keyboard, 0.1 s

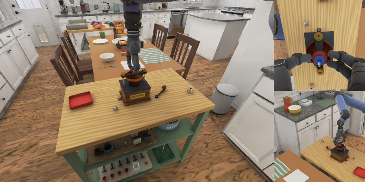R -17 337 618, 0 100 -1, -22 1 97, 45, tips 0 -34 159, 15 34 160, -15 33 161. Base. Head -3 38. Camera 526, 0 62 79, 100 0 0

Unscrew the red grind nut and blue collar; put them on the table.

> x5 thumb 0 3 0 index 0 -3 0 middle 0 -3 0
